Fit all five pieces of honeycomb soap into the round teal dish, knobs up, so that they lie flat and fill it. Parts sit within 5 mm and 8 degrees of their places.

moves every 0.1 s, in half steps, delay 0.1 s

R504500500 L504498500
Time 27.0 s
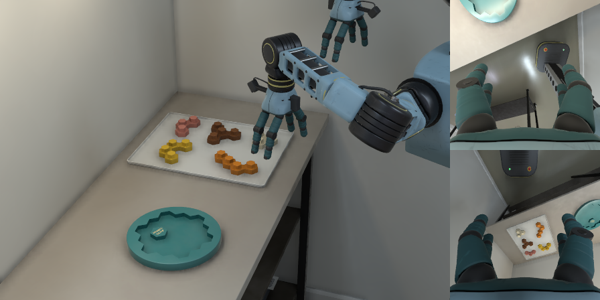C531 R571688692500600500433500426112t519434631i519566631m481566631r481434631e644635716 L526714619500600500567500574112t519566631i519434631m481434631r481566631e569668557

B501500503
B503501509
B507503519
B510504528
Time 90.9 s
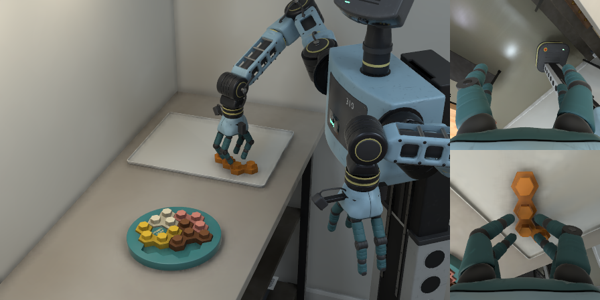C531 R500781714500600500582500558030t519477631i519523631m481523631r481477631e552692758 L555714522500600500471500596112t519566631i519434631m481434631r481566631e631669527

R502520500
hold
hold
hold
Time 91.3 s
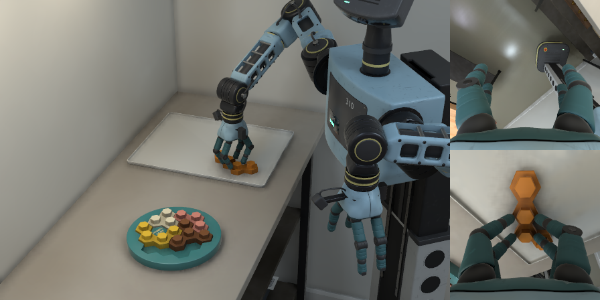C531 R500785714500600500582500558030t519477631i519523631m481523631r481477631e550693758 L555714522500600500471500596112t519566631i519434631m481434631r481566631e631669527

hold
Rt500505500i500496500m500496500r500505500
hold
Rt500505500i500496500m500496500r500505500
Rt500501500i500499500m500499500r500502500
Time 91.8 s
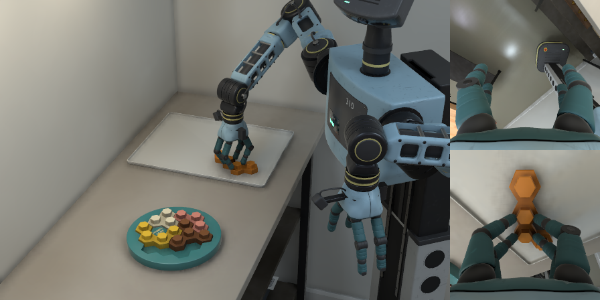C531 R500785714500600500582500558024t519481631i519520631m481521631r481480632e550693758 L555714522500600500471500596112t519566631i519434631m481434631r481566631e631669527

Rt500504498i500494498m500494498r500506497
Rt500507497i500489496m500489496r500511496
Rt500508497i500486495m500486495r500514495
Ri500487496
Rt500504499i500492498m500491498r500509498
R500496500i500493498
R500486500
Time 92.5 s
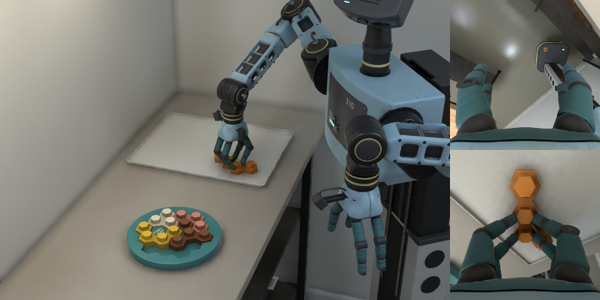C531 R500785714500600500582500558021t519482631i519519631m481520631r481481631e550693758 L555714523500600500471500596112t519566631i519434631m481434631r481566631e631669527

R500472500m500491497r500509497
R499456494
R494440480500496500500
R486436455500490500500
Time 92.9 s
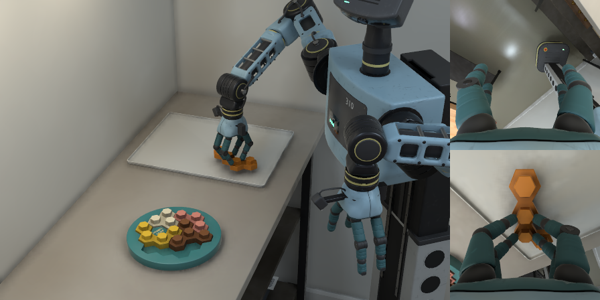C531 R500780713500600500582500558021t519482631i519519631m481520631r481481631e552692758 L555714523500600500471500596112t519566631i519434631m481434631r481566631e631669527

R473444422500484500500t500506498i500490497m500489496r500511496
R461462397500480500500t500507498i500489497m500487496r500513496
R455478382500476498500i500488496r500513495
R453490376500474500500
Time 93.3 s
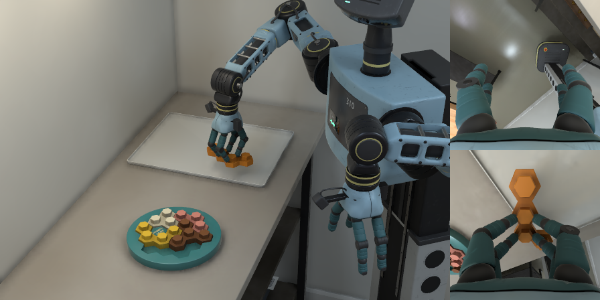C531 R495771700500600500576500565020t519482631i519519631m481520631r481481631e544694757 L555713523500600500471500596112t519566631i519434631m481434631r481566631e631669527

R455496374500474500500
R454498372498474500500e373536429
R456498371498474500500e382532420
R455498374498474502500e391526409
